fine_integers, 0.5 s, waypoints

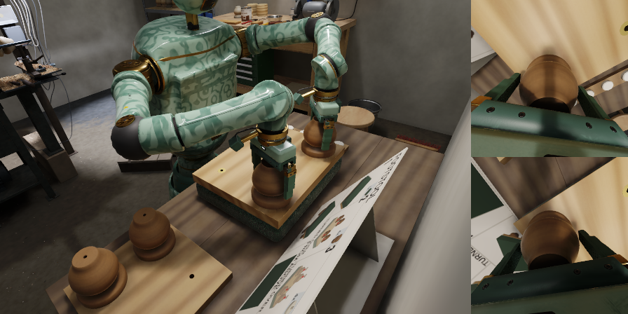R 558 -199 126, 0 1 -100, -96 29 0, 110. L 554 58 124, -1 -1 -100, -68 73 0, 110. Base. Camera 847 -623 568, -56 59 -58, 75 65 -7
55806,-19876,12572,-18680,25169,38,11000,55434,5757,12414,11540,-29132,100,11000,0,0,0

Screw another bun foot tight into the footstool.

55740,-19841,12652,-28974,12037,83,11000,55398,5838,12423,25000,-18919,101,11000,23,40,2
